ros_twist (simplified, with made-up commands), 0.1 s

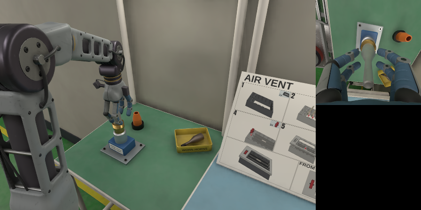R 713 164 179, 0 0 -100, 98 18 0, 41, tips 19 -28 146, 18 28 147, -18 28 146, -18 -28 147. Camera 241 -374 684, 66 50 -55, 57 -82 -6

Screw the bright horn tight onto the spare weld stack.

twist: {linear: {x: 0.033, y: 0.017, z: 0.003}, angular: {x: -0.01, y: 0.03, z: 2.25}}
gripper: {position: 0.041}
thumb: {thumb_x: 0.000, thumb_y: 0.000, thumb_z: 0.000}
index: {index_x: 0.000, index_y: 0.000, index_z: 0.000}
middle: {middle_x: 0.000, middle_y: 0.000, middle_z: 0.000}
ring: {ring_x: 0.000, ring_y: 0.000, ring_z: 0.000}
